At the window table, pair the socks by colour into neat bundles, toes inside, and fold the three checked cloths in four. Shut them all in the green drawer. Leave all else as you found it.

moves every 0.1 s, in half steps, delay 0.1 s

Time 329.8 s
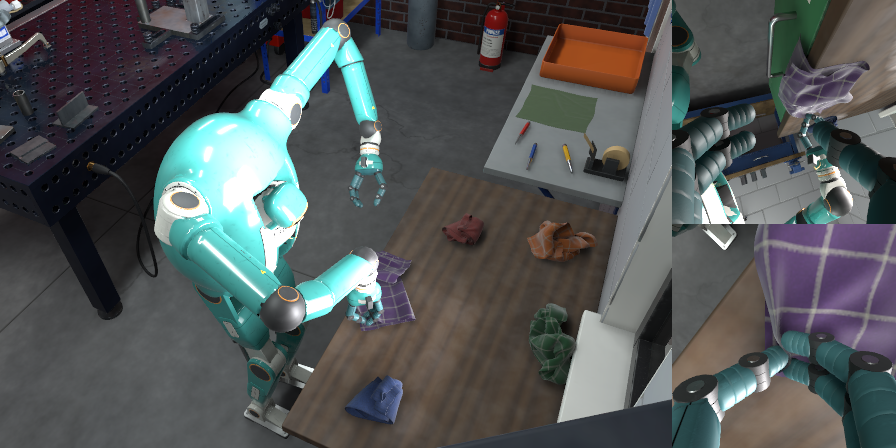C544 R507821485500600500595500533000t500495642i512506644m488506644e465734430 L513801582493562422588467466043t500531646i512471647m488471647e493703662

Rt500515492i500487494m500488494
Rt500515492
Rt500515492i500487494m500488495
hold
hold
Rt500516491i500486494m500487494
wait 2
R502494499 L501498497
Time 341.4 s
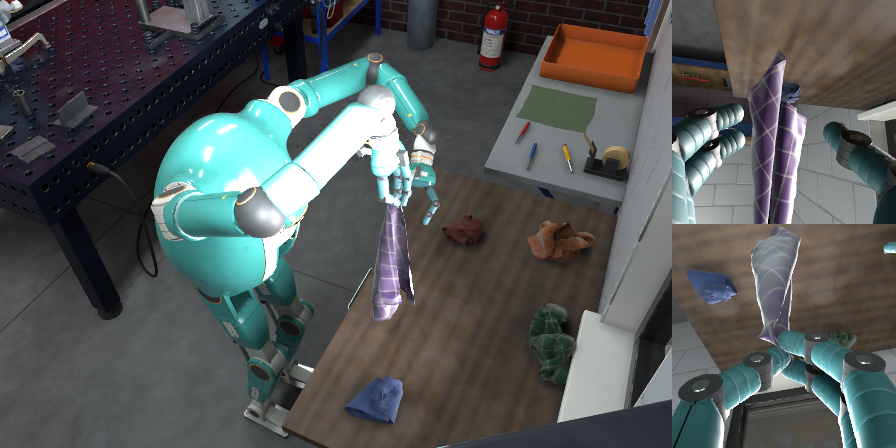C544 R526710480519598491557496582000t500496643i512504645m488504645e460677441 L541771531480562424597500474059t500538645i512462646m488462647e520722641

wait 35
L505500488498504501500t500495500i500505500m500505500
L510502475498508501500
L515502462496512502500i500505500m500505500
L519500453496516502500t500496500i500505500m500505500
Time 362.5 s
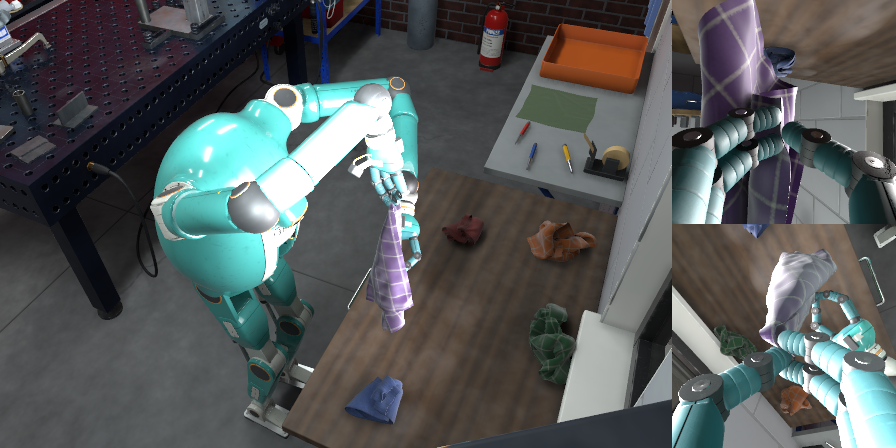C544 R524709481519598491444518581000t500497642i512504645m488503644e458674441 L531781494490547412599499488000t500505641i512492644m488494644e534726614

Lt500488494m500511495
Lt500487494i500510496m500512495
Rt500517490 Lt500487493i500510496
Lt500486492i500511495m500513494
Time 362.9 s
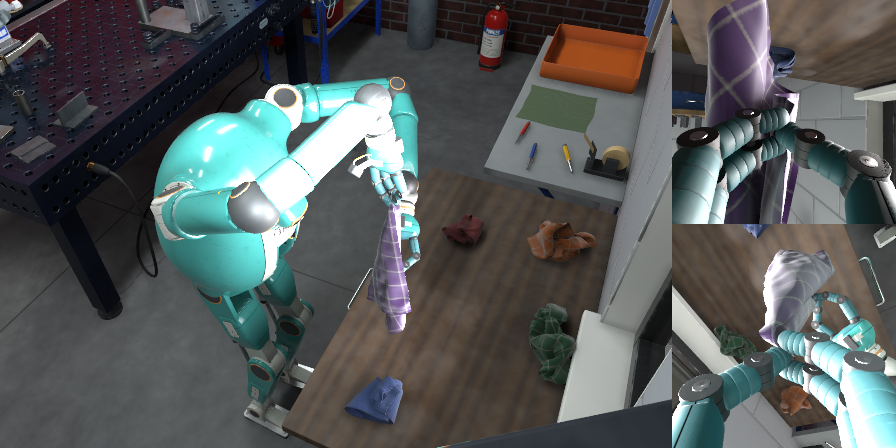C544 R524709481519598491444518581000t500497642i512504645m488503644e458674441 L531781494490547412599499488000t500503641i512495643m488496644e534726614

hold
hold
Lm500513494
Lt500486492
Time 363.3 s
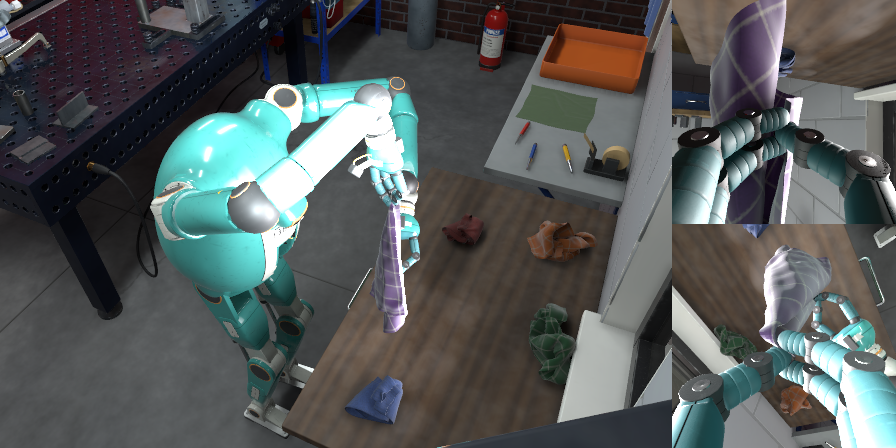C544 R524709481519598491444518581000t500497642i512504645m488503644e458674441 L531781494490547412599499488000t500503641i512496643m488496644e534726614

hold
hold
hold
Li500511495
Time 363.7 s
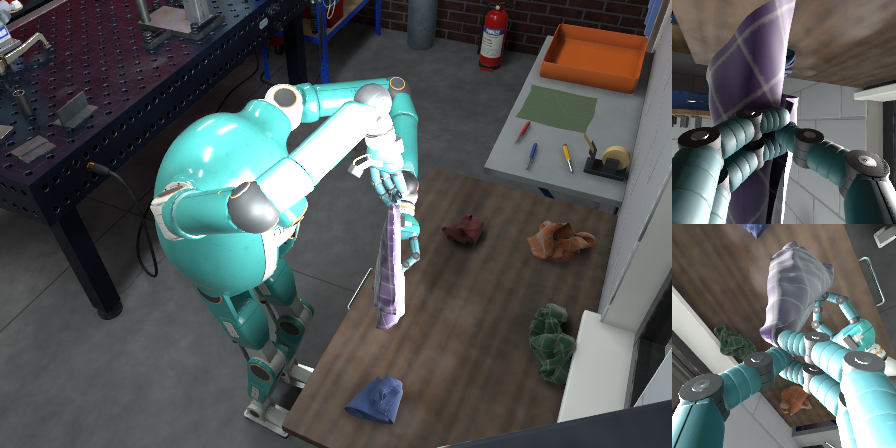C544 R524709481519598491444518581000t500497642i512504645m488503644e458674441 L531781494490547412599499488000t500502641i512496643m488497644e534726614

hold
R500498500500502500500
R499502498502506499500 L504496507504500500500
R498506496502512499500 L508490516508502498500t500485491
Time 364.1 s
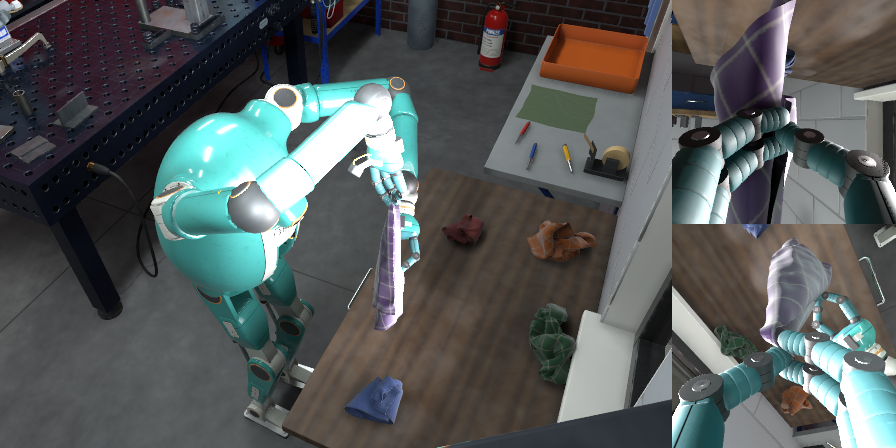C544 R524709481519598491445518582000t500497642i512504645m488503644e458674441 L531781494490547412599499488000t500503642i512496643m488497644e534726614

R499508494504522500500 L513484527512506497500m500513493
R498512492507530501500 L516480537514508497500
R496514491509534500500 L518476542519508497500
R496514491506532499500e491498491 L518476540519510497500t500485492
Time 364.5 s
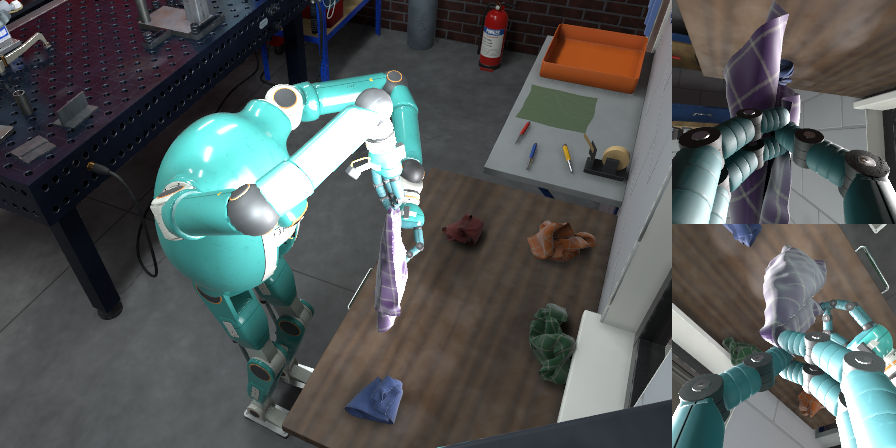C544 R524712480517598492461515591000t500497642i512504645m488502644e458674440 L534777501487556418599499484000t500502641i512496643m488497644e533723619

R497514490506532499500e492498493 L519474540518510496500
R497514490506534499500e494502492 L517476539518508496500
R494510487506534499500e491500491 L514472529516506497500t500485491i500512495m500514493
R492514484507534501500e491500491 L508478516514506497500
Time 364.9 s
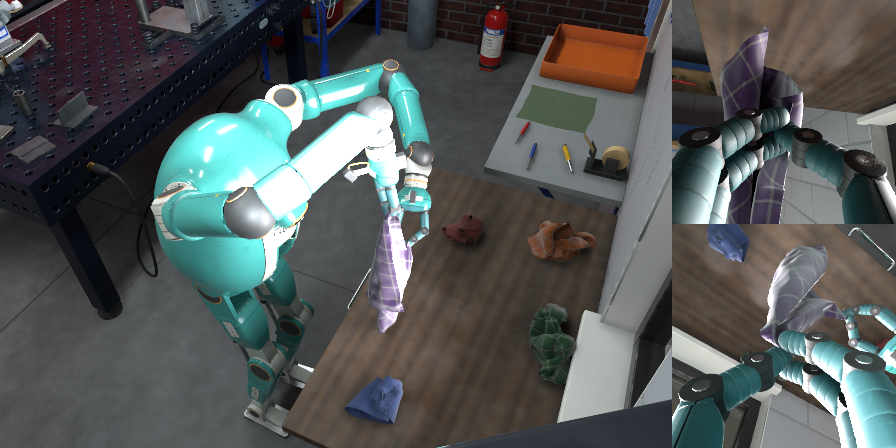C544 R523714477516598492485510598000t500497642i512504645m488502644e456674438 L537772509484567427598499478000t500502642i512496644m488496645e531718623

R494512483507534501500e493502490 L504478507514504497500
R494510483505532502500 L505476506513504496500i500512494
R492512484505532502500 L506480508513504496500m500515493
R492510484504534500500 L506476508513504496500
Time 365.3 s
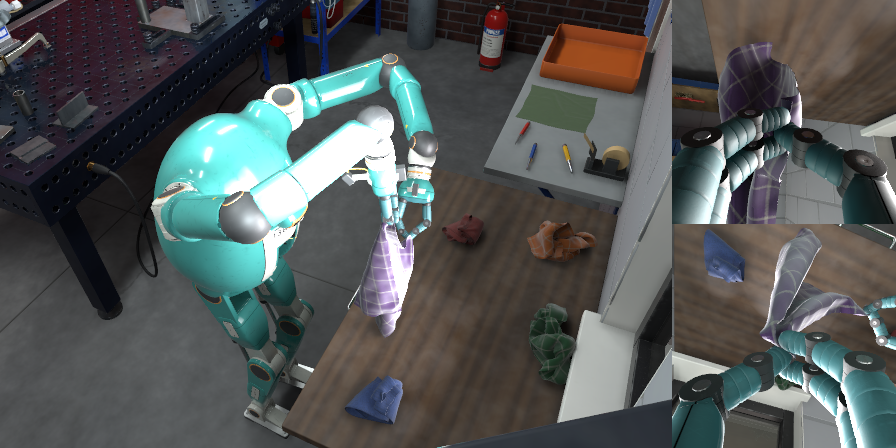C544 R521717474513599493510506599000t500497642i512504645m488502644e455675436 L539767512483574435597499475000t500502642i512496644m488496645e531712622

R492512484504534500500 L504478507514504497500
R491512482505534502500 L504478507514504497500i500513494m500515492
R493512481507532501500 L505478506513504496500t500484491
R494512483507532501500 L505478506513506496500
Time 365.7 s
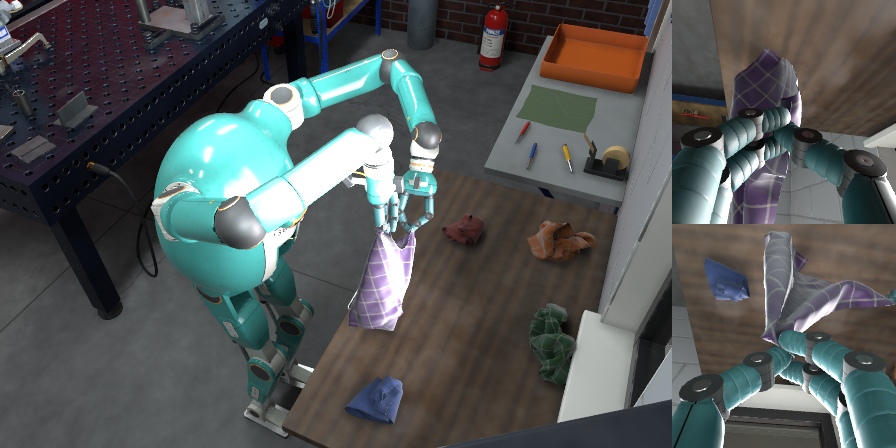C544 R519720470511599494535502594000t500497642i512505645m488502644e453676433 L540763514484581444596500472000t500502642i512496644m488497645e532708619

R492512484505534502500 L504478507513506496500
R492510484504534500500e488496493 L504476507512504497500
R492512484504534500500e486496494 L504476507513504496500
R493512486505534502500 L503476505515504495500
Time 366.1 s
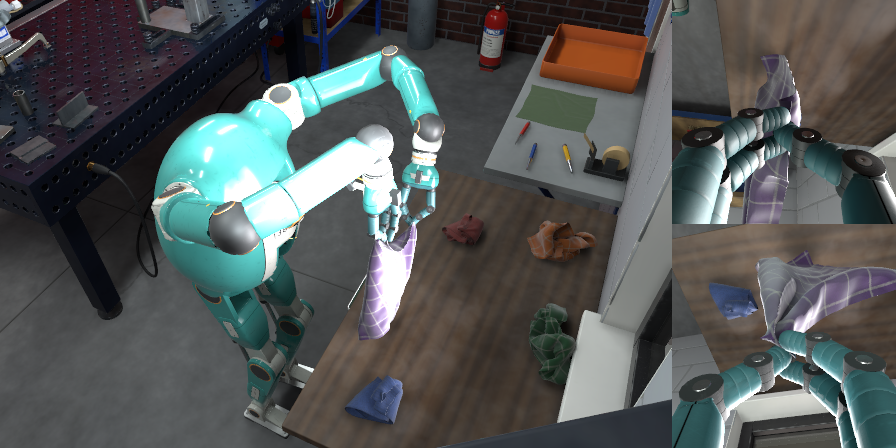C544 R518722466509600495557499582000t500497642i512505645m488502644e450676431 L541758515484586452595500468000t500501642i512496644m488497645e532703616

R495514485505534502500 L503474501515504495500m500516492
R497518484504534503500 L500476500517504494500
R495518485503534501500 L500472500518504491500
R493516486503532501500 L499472498518504491500
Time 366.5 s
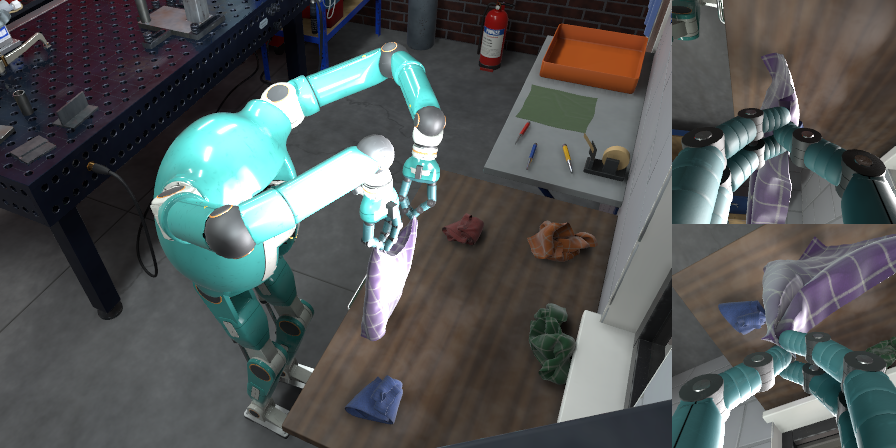C544 R517726463506600496576498565000t500497642i512505645m488502644e449677429 L541752516487592463594500465000t500501642i512496644m488497646e532698611

R493516486504532503500 L499472498518504491500t500484490i500513493
R494516487504534503500 L499472498518504491500
R496516487501534502500m500487493e493500495 L501474497516504492500
R494516487501534502500e491496495 L499474498517504494500
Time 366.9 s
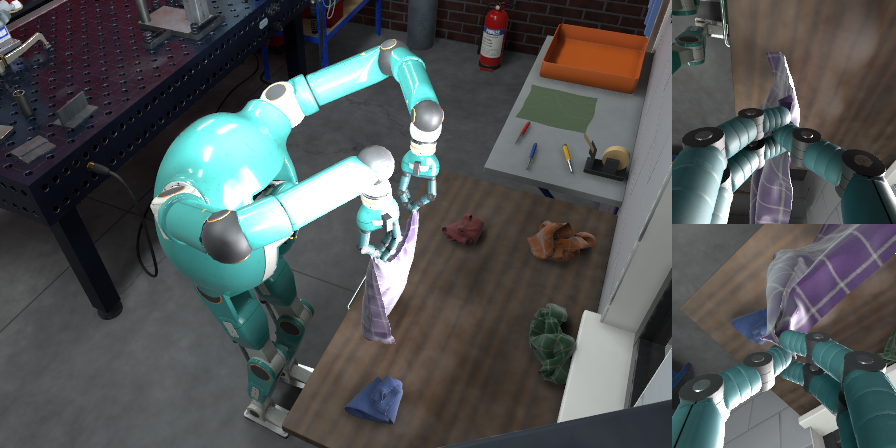C544 R515729460504600497590498544000t500497642i512505645m488502644e447678427 L541746516492597476593499463000t500501642i512496644m488497646e532693604

R494516487504534503500e493500495 L499472498519504493500
R495516485504534503500 L499470498518504491500
R494518483504534503500 L498472496518504491500
R493518486503532501500 L499476498516504492500
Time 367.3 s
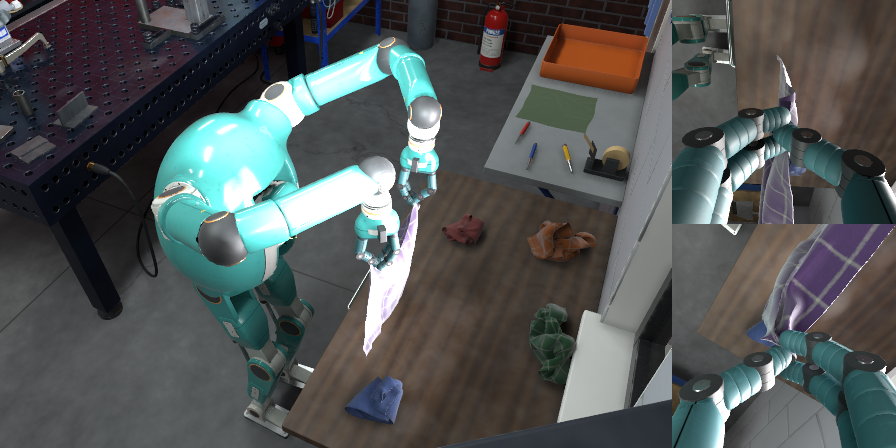C544 R514733457501600498598499519000t500497642i512505645m488502644e446678426 L541740516496599490592499460000t500501642i512496644m488496646e531687596

R495514489503528501500 L499478498514504493500
R496510493503520501500 L499482498511502495500
R498506496501512502500 L500492500505502497500
hold
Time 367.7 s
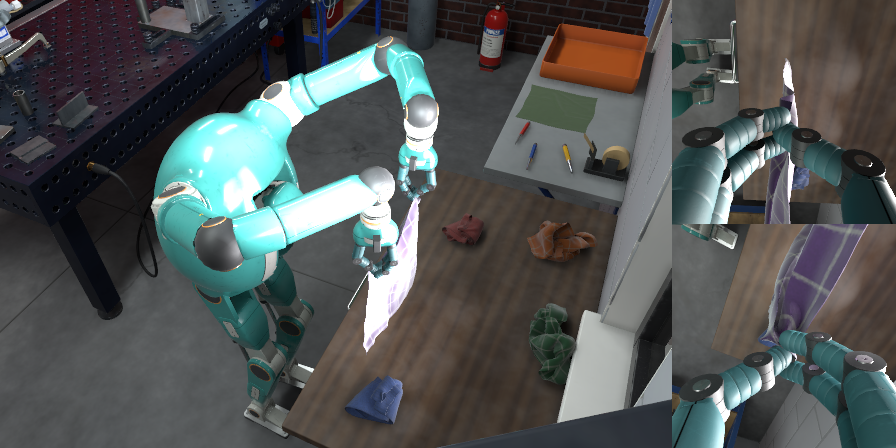C544 R513736455500600500600500501000t500497642i512505645m488502644e445680424 L541736516500600499591499458000t500501642i512496644m488496646e529684590

hold
L500500500
hold
hold
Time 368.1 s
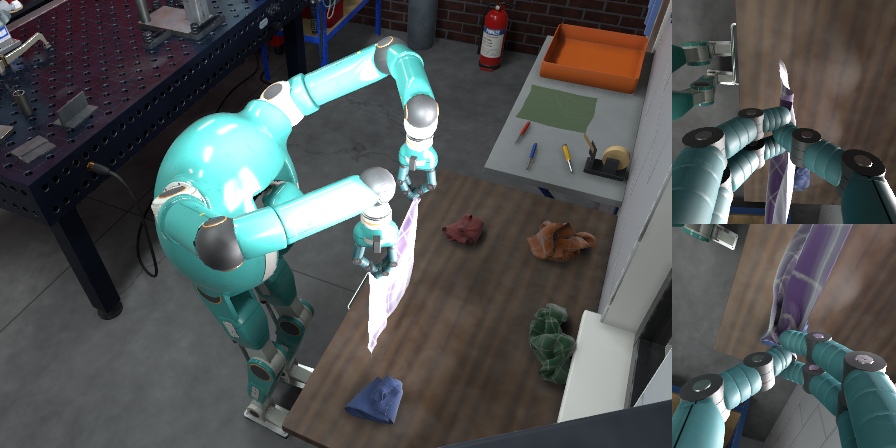C544 R513736455499600500600501500000t500497642i512505645m488502644e445680424 L541736516501600499590499457000t500501642i512496644m488496646e529683590

hold
hold
hold
hold
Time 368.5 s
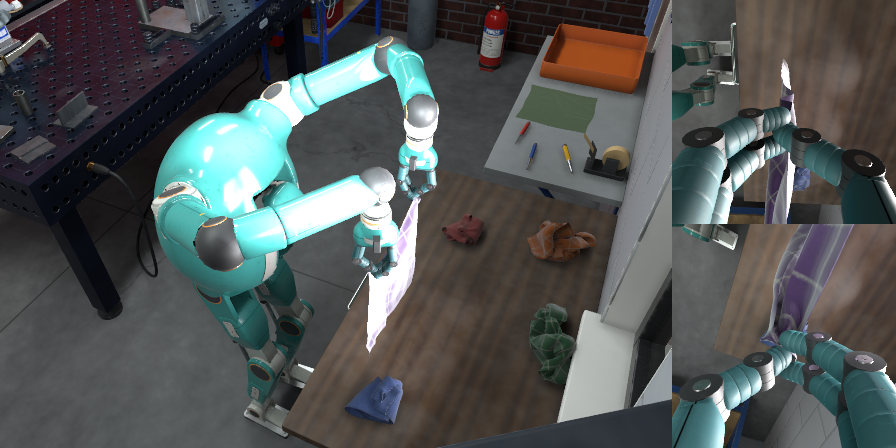C544 R513736455499600500600501500000t500497642i512505645m488502644e445680424 L541736516500600499590499457000t500501642i512496644m488496646e529683590

hold
hold
hold
R487500504500504500500 L487500506
R471500510500510500500 L474500515
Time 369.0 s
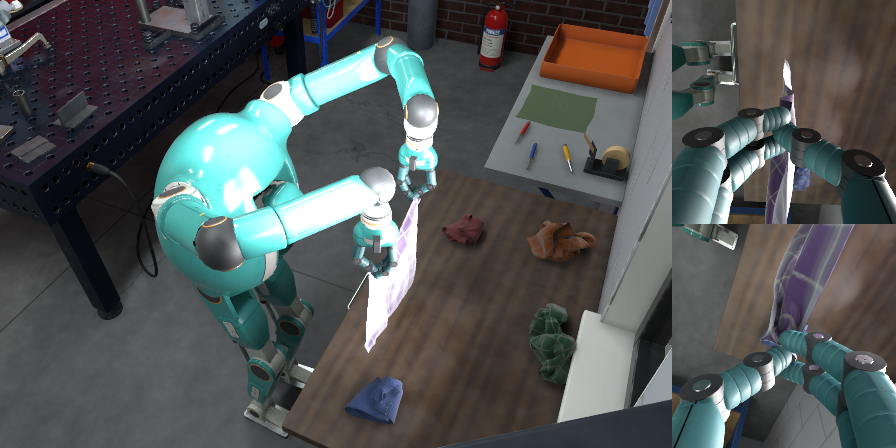C544 R513736455499600500600501500000t500497642i512505645m488502644e445680424 L541736516500600499590499457000t500501642i512496644m488496646e529683590

R453500518500516500500 L458500523
R442500522500520500500e458484487 L445502529
R435502523500522500500e454482489 L441502533
R436502524500522500500 L441502533
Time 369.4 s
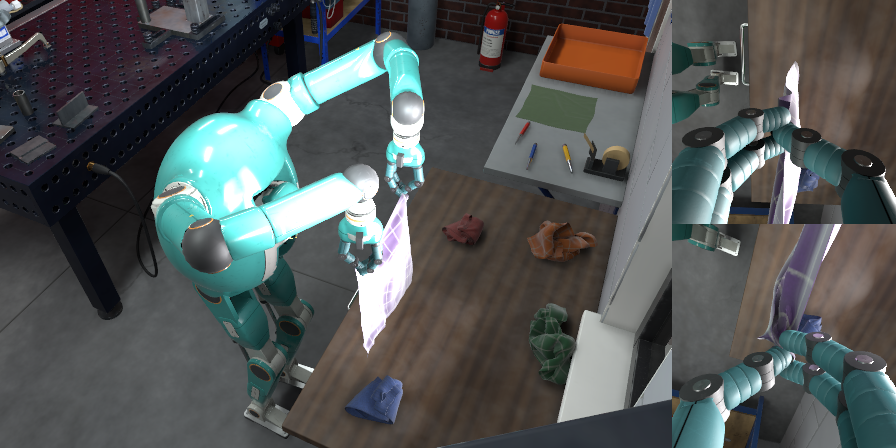C544 R504736458500600500599500489000t500497642i512505645m488502644e438678422 L533736520501600499590499457000t500501642i512496644m488496646e529682595

R438504524500520500500i500484492 L442502531
R442508522501516502500 L444506532
R447510519501508502500 L451508528
R453512518 L456512524
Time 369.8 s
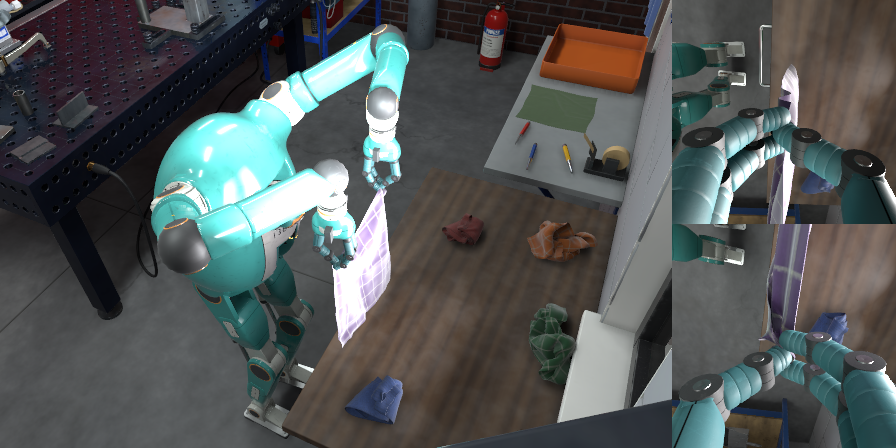C544 R490737464500600500597500475000t500497642i512505645m488503645e430676420 L519737527501600499590499457000t500501642i512496644m488496646e527680601

R456514519 L459514525e493492512
R458514518 L460514524e493492512
R461516515 L463516520e495496509
R468520511 L470520517
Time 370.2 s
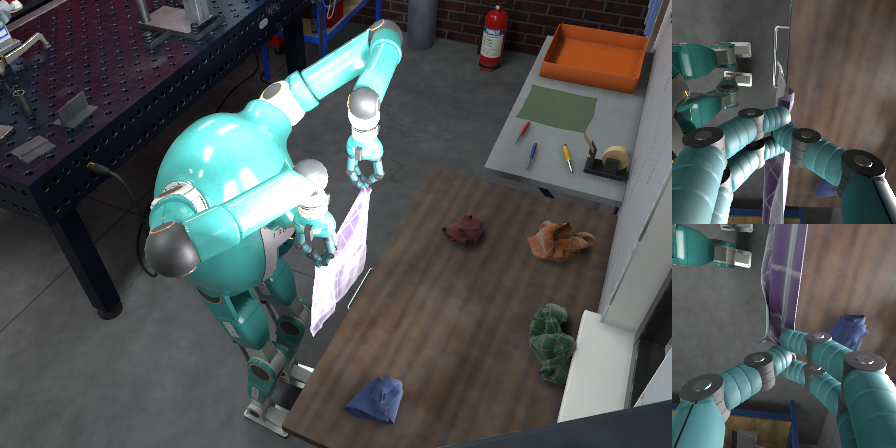C544 R480740468500600500597500474000t500497642i512505646m488503645e425676418 L510740531501600499590499457000t500501642i512496644m488496646e526679605

R483530506 L484530512
R496538500e505506497 L498538505
R501542497 L504540500
R503540496 L504542500502498499500
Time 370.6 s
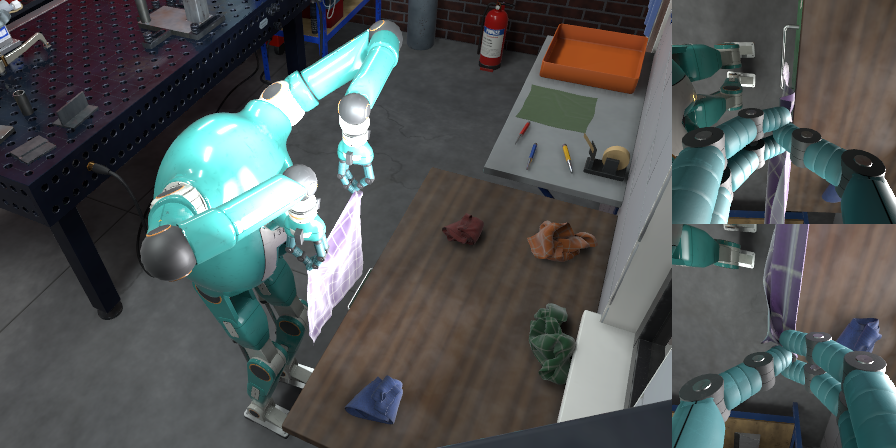C544 R476746470500600500597500474000t500497642i512505646m488504645e424677417 L505746533500600499590499457000t500501642i512496644m488496646e526680605

R502540495 L504542500
R503542496 L504540500
R508540494 L508538498
R515534490 L515536495
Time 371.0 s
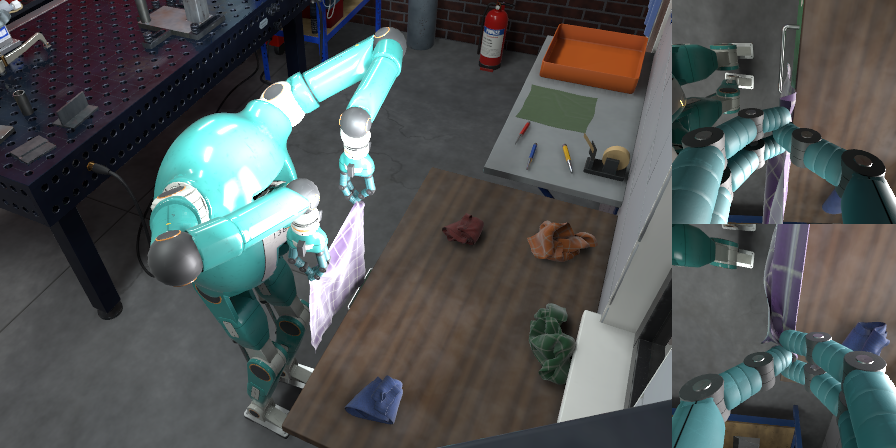C544 R476754470500600500597500474000t500497642i512505646m488504645e427680416 L506754533501600499591499458000t500501642i512496644m488496646e529684603

R524526486 L526528490
R533522482 L535520485
R540520478 L540518482
R540518478 L542518482e505510491
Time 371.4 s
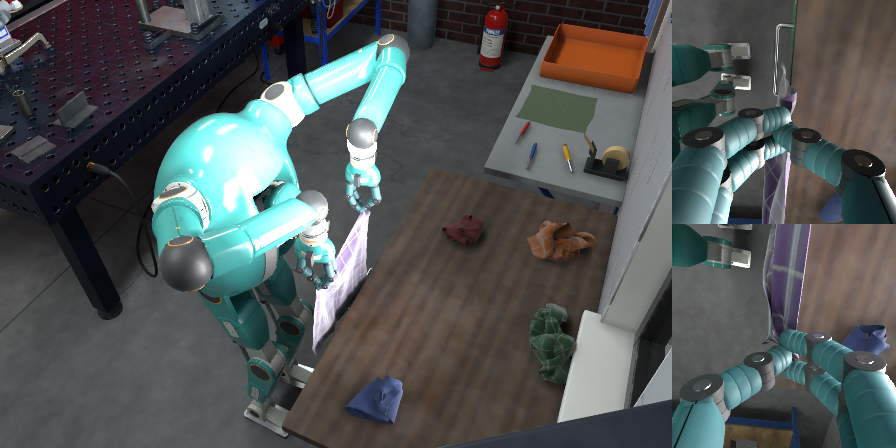C544 R481760468500600500597500474000t500497642i512505646m488504645e431683416 L510760531500600499591499458000t500501642i512496644m488496646e531688602

R539518479 L542518482
R540518478 L540518482
R539526479e524510504 L539526483
R537530480 L539530483
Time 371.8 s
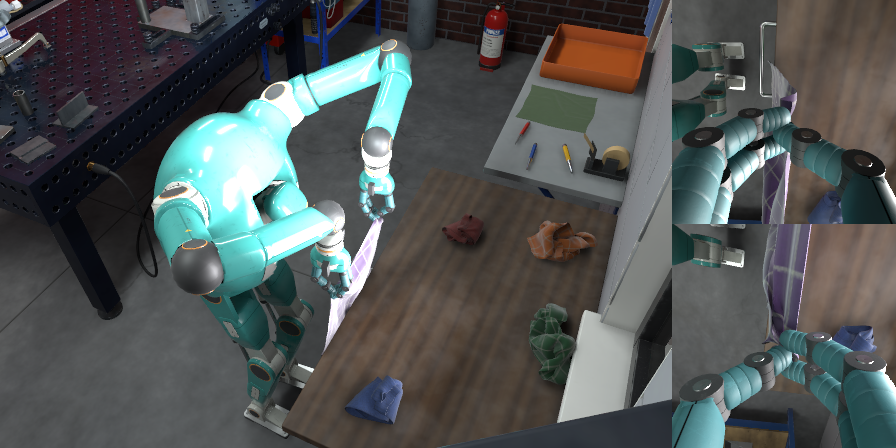C544 R490764464500600501597501474000t500497642i512505646m488504645e435686416 L519764527500600500591500458000t500501642i512496644m488496646e532691599

R537532480 L539534485500500500500
R537530480 L539530483
R537534480 L539532483
R537534480 L539534483
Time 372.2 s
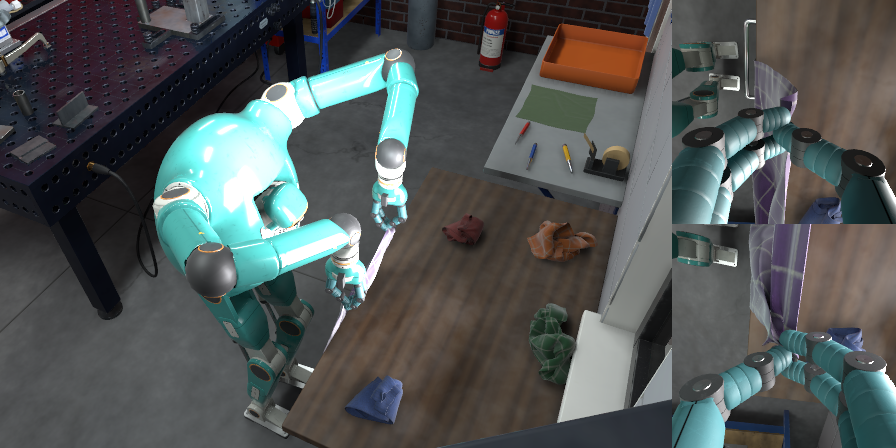C544 R497770460500600500597501474000t500497642i512505646m488504645e441689417 L527771523500600500591500458000t500501642i512496644m488496646e534696596

R537534480 L537534484
R537534480 L537532484
R537532480 L539532483
R537532480 L539534485
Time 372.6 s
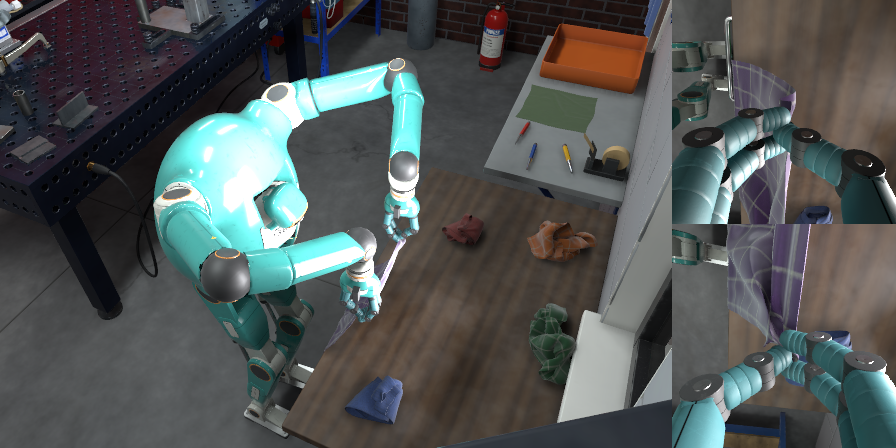C544 R505778457499600500597501474000t500497642i512505646m488504645e446694418 L534778520500600500591500458000t500501642i512496644m488496646e535701592

R537534480 L539534483
R535534481 L537532484e501518479
R530526483 L530526488e500512482
R521518488 L522518491
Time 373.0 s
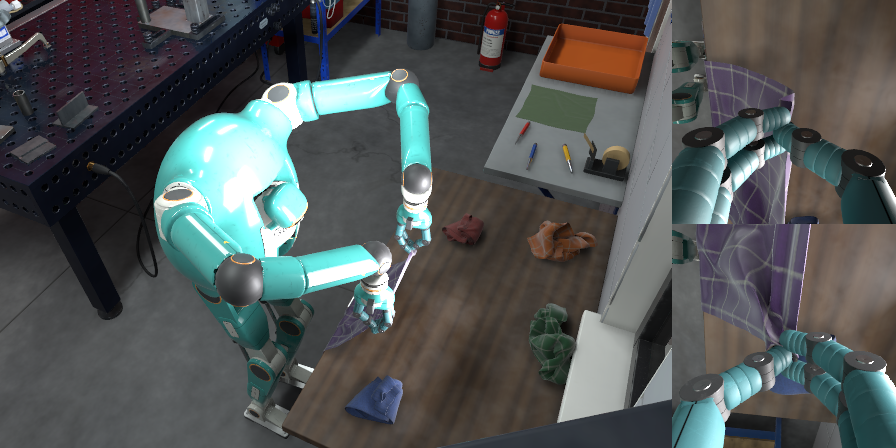C544 R513785453499600500597501474000t500497642i512505646m488504645e451699420 L542785516500600500591500458000t500501642i512496644m488496646e536705588

R510512493 L512514497500500500500
hold
hold
L503500501
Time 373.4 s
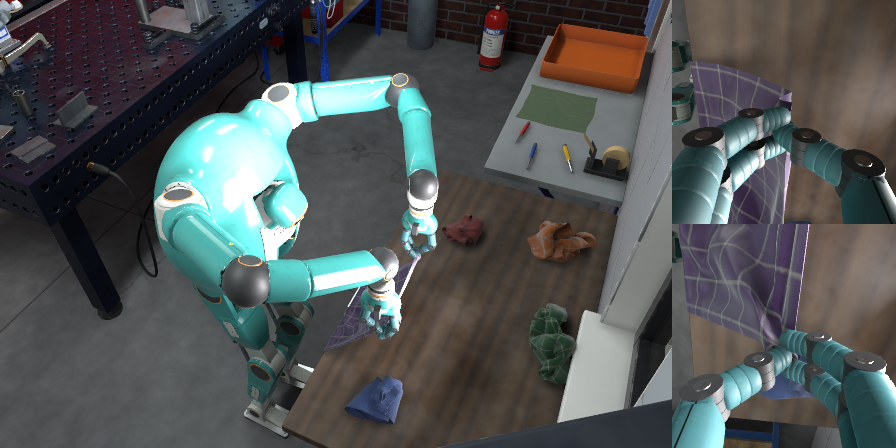C544 R515787452500600500597500474000t500497642i512505646m488504645e453701421 L545787515500600500591500458000t500501642i512496644m488496646e536707586

hold
R501502497 L503502501
R505506496 L506506499
R508510494 L512510497
R513516491 L519516493
R517522489 L524522490
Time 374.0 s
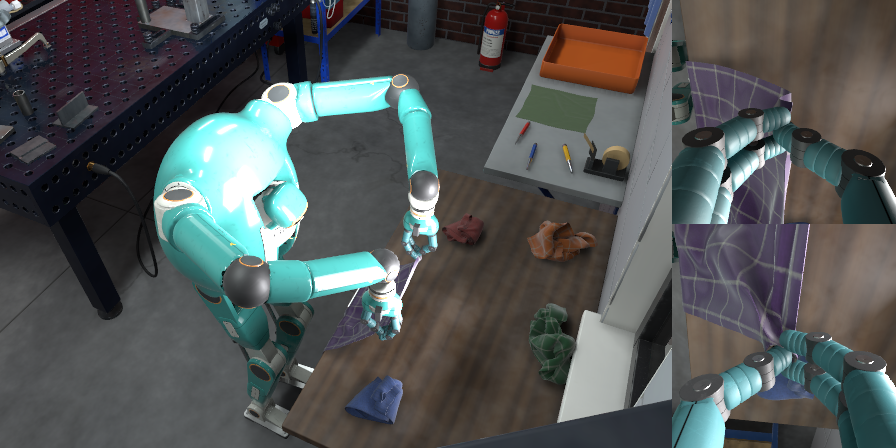C544 R516788451500600500597500474000t500497642i512505646m488504645e454702421 L546788514500600500591499458000t500501642i512496644m488496646e536708586

R517524489e515512508 L524524490
R519524489 L524524490
R520522490 L524524490
R518524491 L526524490
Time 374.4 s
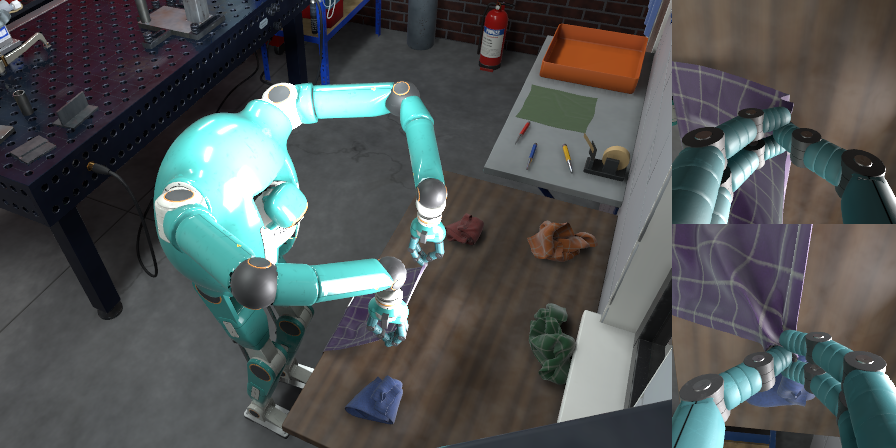C544 R520792449500600500597500474000t500497642i512505646m488504645e457705422 L550793512500600500591500458000t500501642i512496644m488496646e537711582

R519524489 L526522490
R519524489 L524522490
R519522489 L524522490
R522518489 L526520490
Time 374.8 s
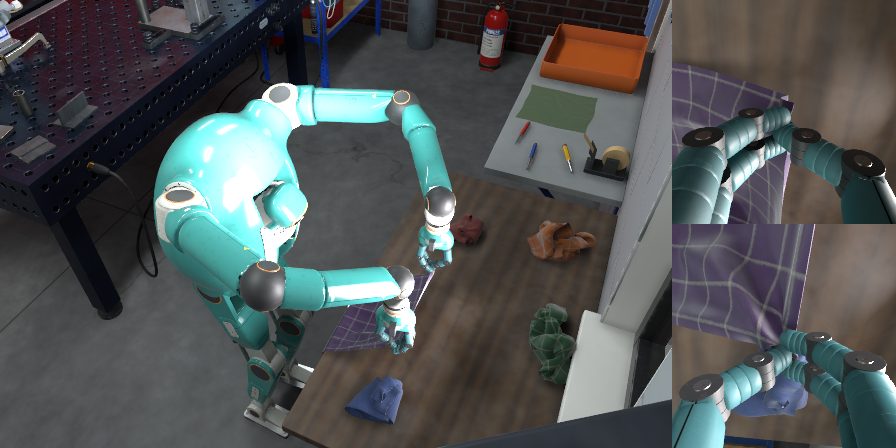C544 R524798448500600500597500474000t500497642i512505646m488504645e460709424 L556798510500600500591500458000t500501642i512496644m488496646e536716578

R521518488 L528518489
R521520488 L527518487
R521520488 L527518487
R521518488 L528518489
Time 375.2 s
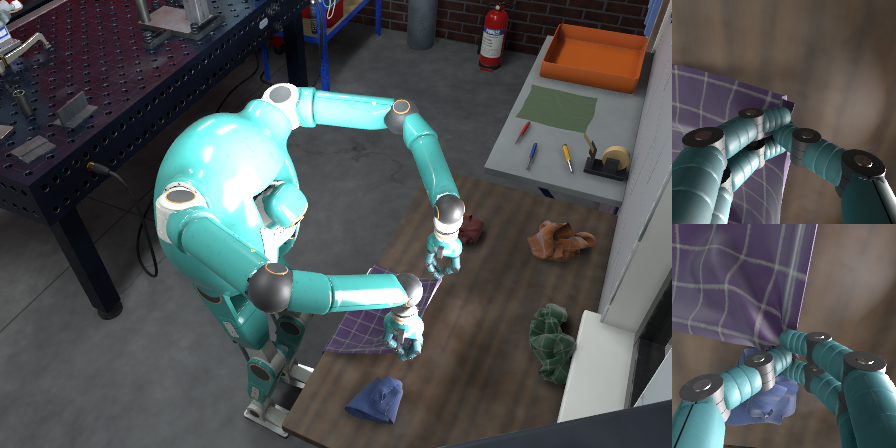C544 R529802446500600500597500474000t500497642i512505646m488504645e463713427 L561802507500600500591500458000t500501642i512496644m488496646e536720574

R521518488 L528518489
R520518490 L526518490
R516516492 L522516491
R512510492 L514510493
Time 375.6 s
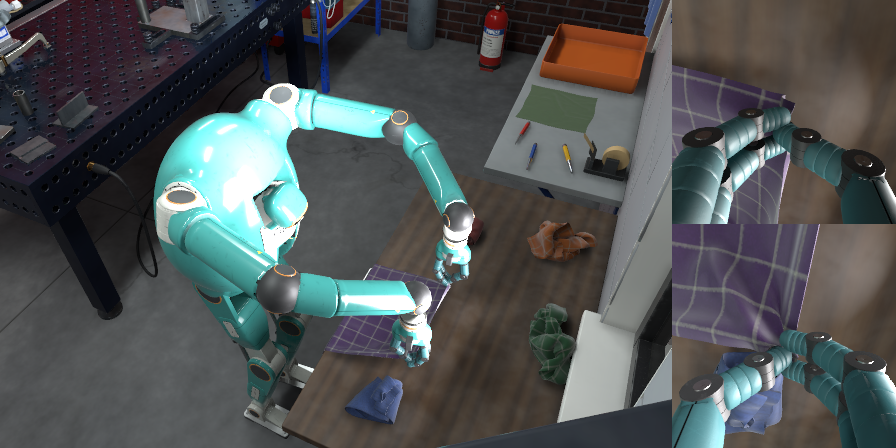C544 R533806443500600500597500474000t500497642i512505646m488504645e466718429 L567806505500600500591500458000t500501642i512496644m488496646e534724568

R506504495 L507504496
L504502500
hold
hold
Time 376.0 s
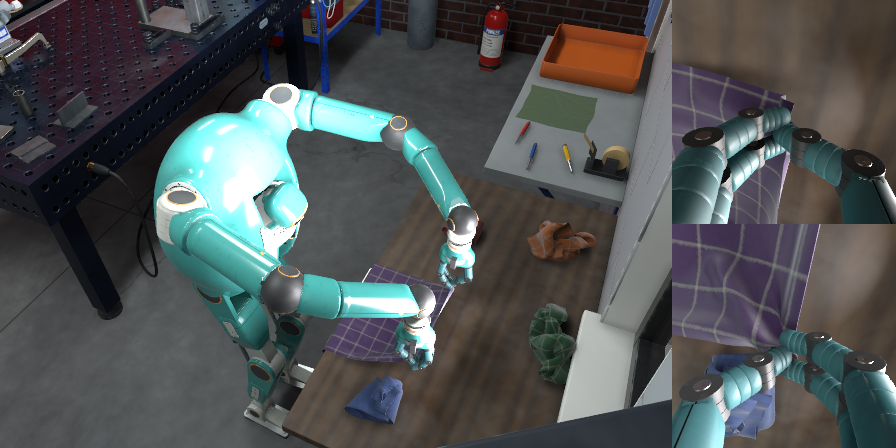C544 R535807443500600500597500474000t500497642i512505646m488504645e467719431 L569807504501600500591499458000t500501642i512496644m488496646e533726566

hold
hold
hold
hold
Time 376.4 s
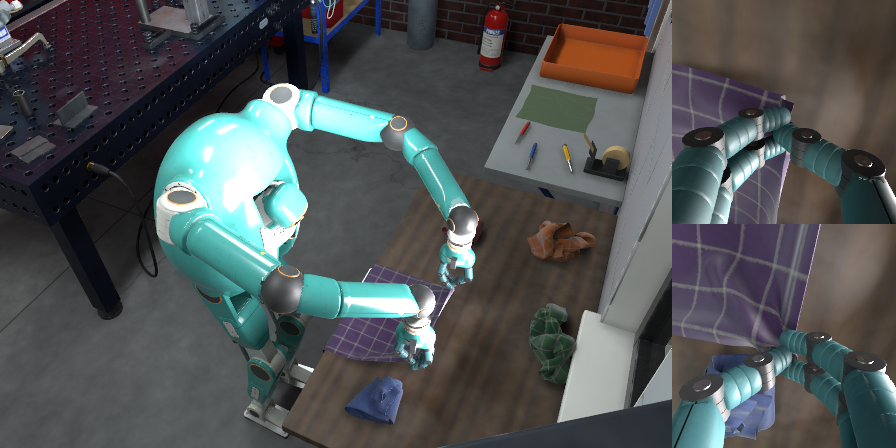C544 R535807443500600500597500474000t500497642i512505646m488504645e467719431 L569807504501600500591499458000t500501642i512496644m488496646e533726566

hold
hold
hold
hold
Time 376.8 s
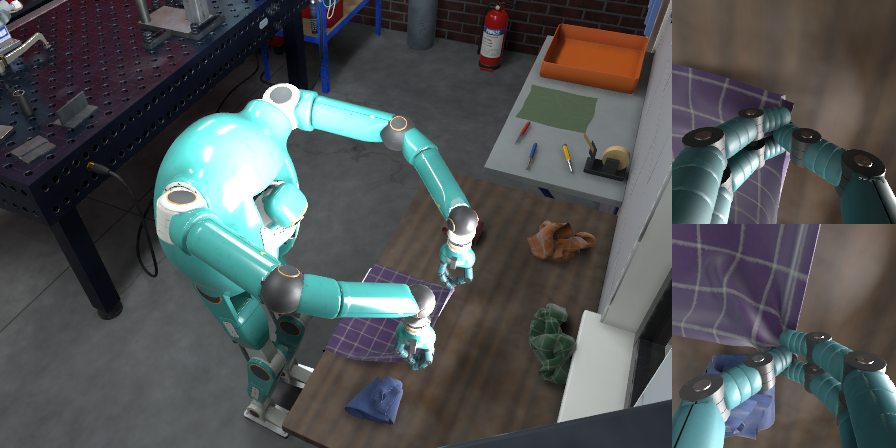C544 R535807443500600500597500474000t500497642i512505646m488504645e467719431 L569807504501600500591499458000t500501642i512496644m488496646e533726566

hold
hold
R503502496 L503500501498500501500
R507502496 L508502498
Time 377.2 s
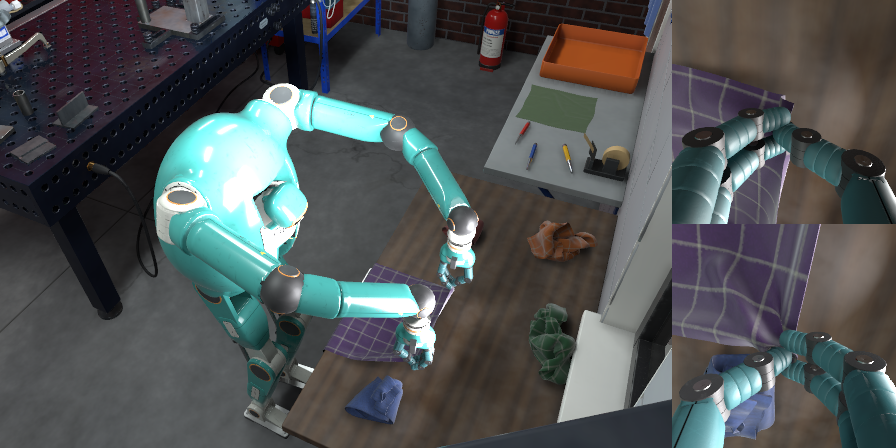C544 R535807443500600500597500474000t500497642i512505646m488504645e467719430 L569807504501600500591499457000t500501642i512496644m488496646e533726566

R511504495 L512504497
R514506493 L513506496
R516506492 L515506495
R514506493 L515504495
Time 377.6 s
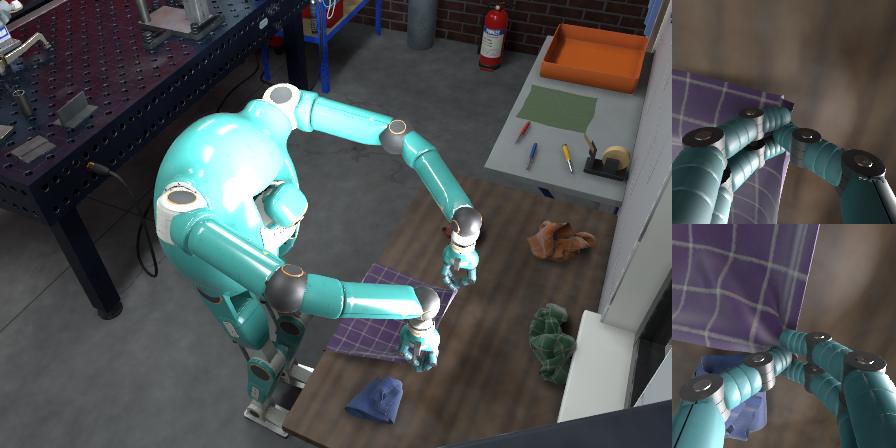C544 R538808441500600500597500474000t500497642i512505646m488504645e468721432 L571808503500600499591499458000t500501642i512496644m488496646e532727564

R513504494 L513504494
R508504494 L509504496
R505502497
hold
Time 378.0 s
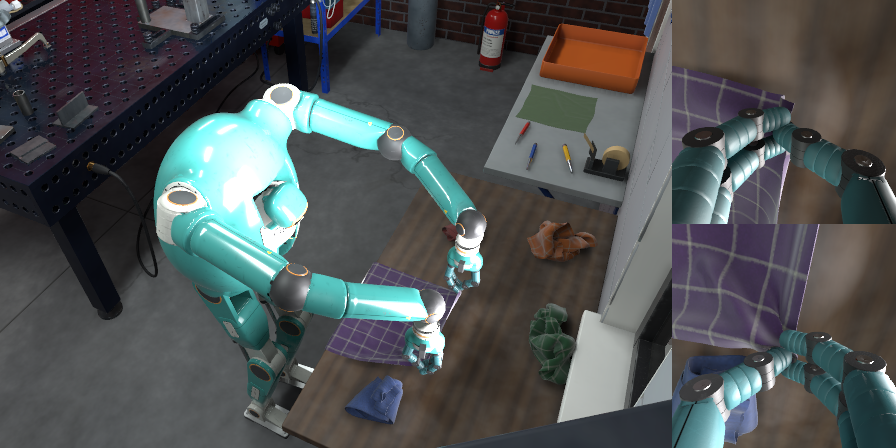C544 R540809440500600500597500474000t500497642i512505646m488504645e470723435 L573809502500600499591500458000t500501642i512496644m488496646e531729560

L503498501
R499500498
hold
L500500500
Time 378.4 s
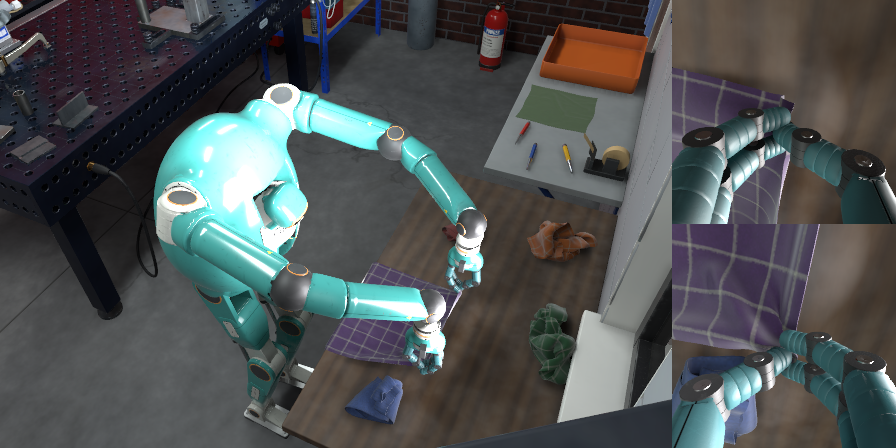C544 R540809440500600500597500474000t500497642i512505646m488504645e470724435 L574809502500600499591499458000t500501642i512496644m488496646e531729560

hold
hold
R496496500 L497496504
R490492503e495484494 L492490506
R484484508e489476487 L483482511
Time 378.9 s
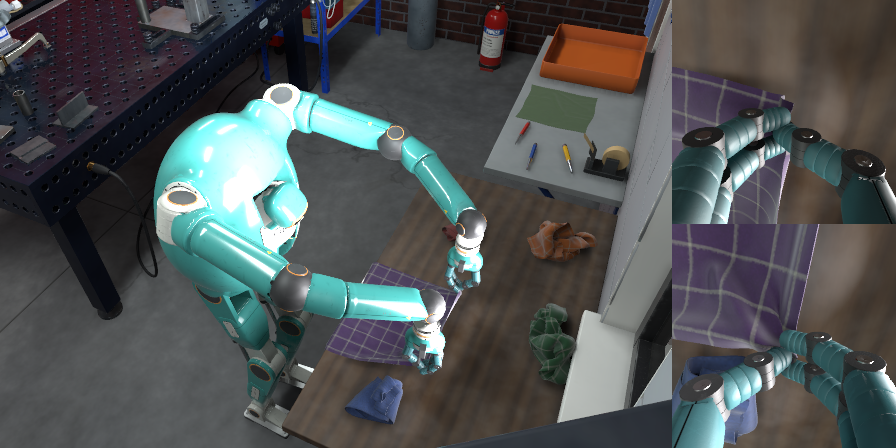C544 R540809441500600500597500474000t500497642i512505646m488504645e470723435 L573809502500600499591499458000t500501642i512496644m488496646e531729561

R478480511e484472481 L476476514
R472478511 L471474519
R472476511 L471472519
R471478514 L468472520
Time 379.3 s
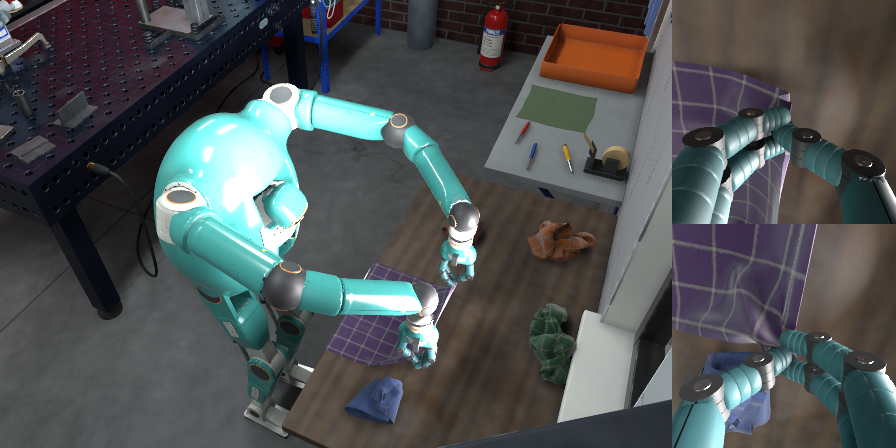C544 R536805443500600500597500474000t500497642i512505646m488504645e467718431 L569804505501600499591499458000t500501642i512496644m488496646e534724568

R466482517 L462480523
R460486519 L460486526503500501500
R459488520 L458486527
R457490521 L453488527
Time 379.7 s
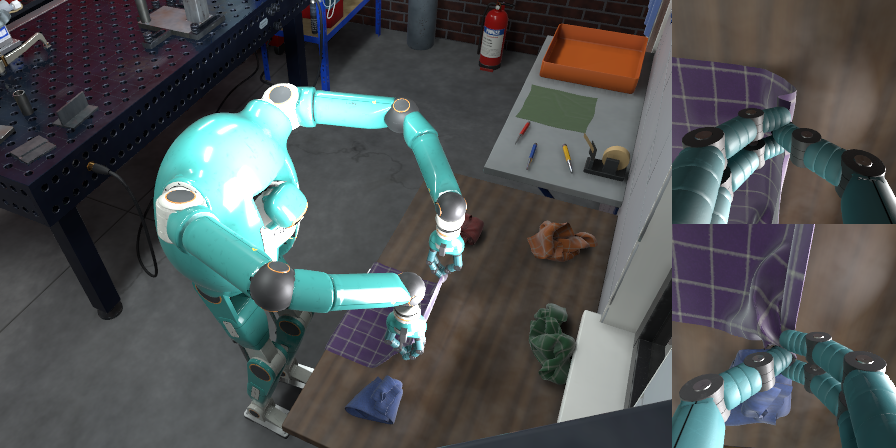C544 R529800446500600500597500474000t500497642i512505646m488504645e463712427 L561800509501600499591499458000t500501642i512496644m488496646e536718576

R454492520e477474485 L453490527
R454492520 L454490529
R457490521 L454488529
R457498521 L454496529e501480529
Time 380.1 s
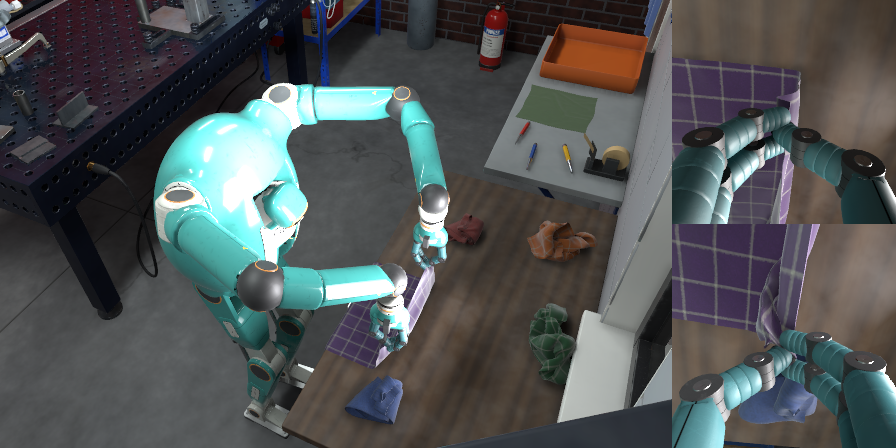C544 R520798451500600500597500474000t500497642i512505646m488504645e458707423 L551797514501600499590499457000t500501642i512496644m488496646e537714584

R457508521 L456508528
R457514521 L456514528
R457518521 L456518528
R457518521 L456518528
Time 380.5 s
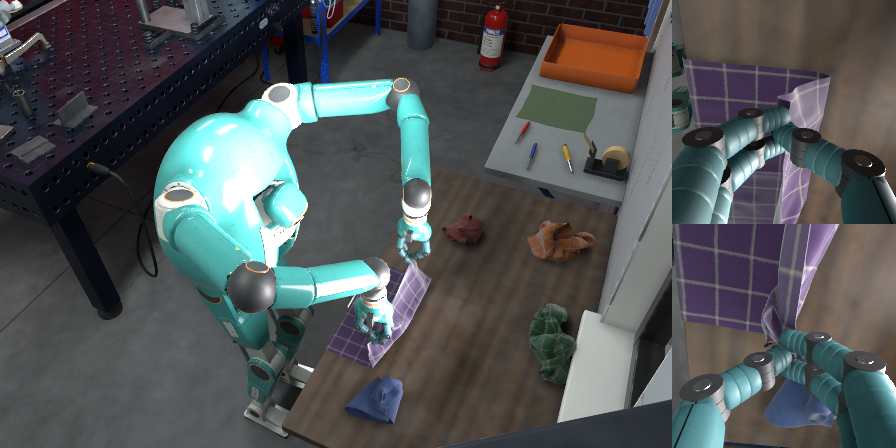C544 R511799456500600500597500474000t500497642i512505646m488504645e454706421 L541798519500600499590499457000t500501642i512496644m488496646e537711589

R457518521 L457520530
R459518520e494498496 L459520529
R460520519e496498497 L460520526
R466522517 L465522524
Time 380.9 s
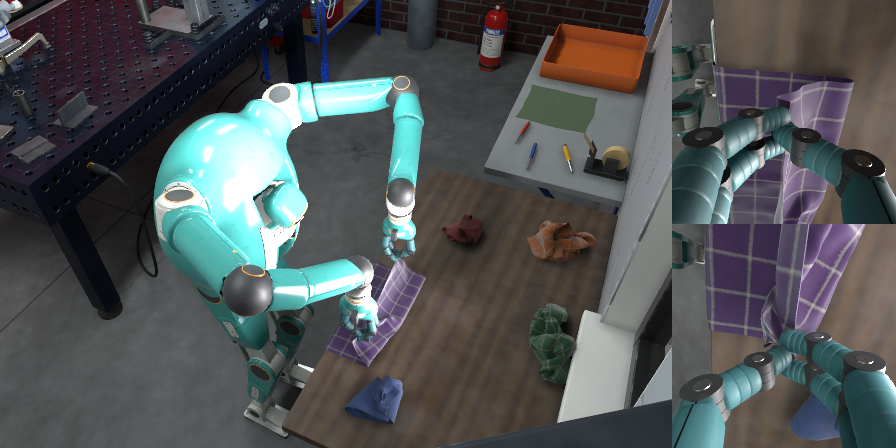C544 R502803461500600500597500474000t500497642i512505646m488504645e453706419 L531802525500600499590499457000t500501642i512496644m488496646e537712593

R470526512 L470526521
R472526511 L473528518
R472526511 L475528517
R476522510 L478524515
